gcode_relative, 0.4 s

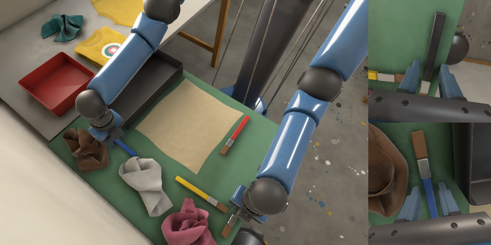R 668 -206 818, 0 1 -100, -100 -1 0, 35. L 597 258 817, 0 0 -100, -2 100 0, 38. Base. Camera 763 158 1503, -38 -28 -88, -60 80 1

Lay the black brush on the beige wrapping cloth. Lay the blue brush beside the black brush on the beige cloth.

T1 G91 G1 X-0.2 Y-0.3 Z-1.3
T2 G91 G1 X0.3 Y-0.2 Z-1.3 A0.5 B0.1 C0.0 S35.0
